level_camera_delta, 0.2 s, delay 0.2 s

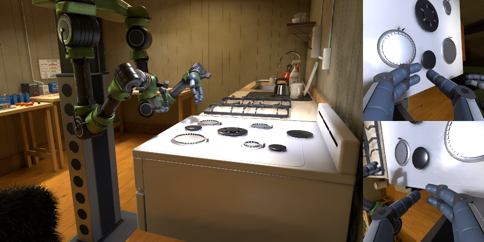R -72 176 1047, 41 76 50, -26 62 -74, 8, tips 0 -13 145, 12 12 146, -12 12 146. L 69 176 1227, 6 72 -69, -43 -60 -67, 9, tips 0 13 145, 12 -12 146, -12 -12 146. Base. Camera 1205, -1 22 97, 100 3 0

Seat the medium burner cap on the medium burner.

R523506504501496504501t500500500i500501500m500501500 L495506485504491508499t500499500i500500500m500500500
